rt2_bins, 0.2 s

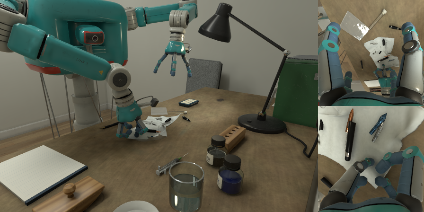R 458 -80 12, 1 28 -96, -3 -96 -28, 6, tips 0 0 123, 19 0 91, 0 19 91, -19 0 91. L 406 188 184, -2 -15 -99, 78 62 -11, 126, tips 0 73 123, 73 0 123, 0 -73 123, -73 0 123. Camera 930 -500 315, -63 72 -31, 75 66 -1

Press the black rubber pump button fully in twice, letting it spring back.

0 130 127 128 129 126 131 242 128 128 128 128 128 128 128 128 128 128 128 128 128 128 128 128 128 128 1 128 128 128 128 128 128 128 128 128 128 128 128
